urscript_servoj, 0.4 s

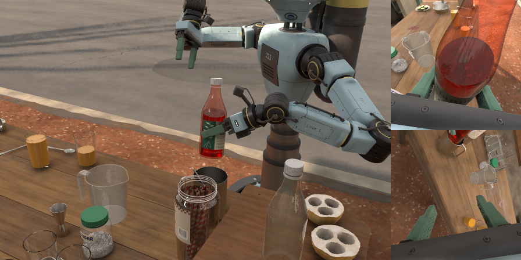R joints 87 15 -55 100 -102 90 129, 452 50 377, 31 52 -79, 65 49 58, 73. L joints -5 68 13 123 83 -48 155, 456 332 240, 72 -49 -49, -65 -72 -24, 62. Torso joints 192. Camera 813 1309 758, -27 -86 -44, -95 30 1
servoj([1.5240, 0.2658, -0.9574, 1.7496, -1.7767, 1.5694, 2.2582]) # right
rq_move(86) # right
servoj([-0.0794, 1.1860, 0.2291, 2.1530, 1.4543, -0.8363, 2.7093]) # left
rq_move(111) # left
set_torso([0.192])

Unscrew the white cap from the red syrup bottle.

servoj([1.5456, 0.1970, -0.9643, 1.6906, -1.7864, 1.6572, 2.5343]) # right
rq_move(96) # right
servoj([0.3401, 1.0507, -0.2670, 2.1319, 1.2233, -0.8854, 2.7126]) # left
rq_move(133) # left
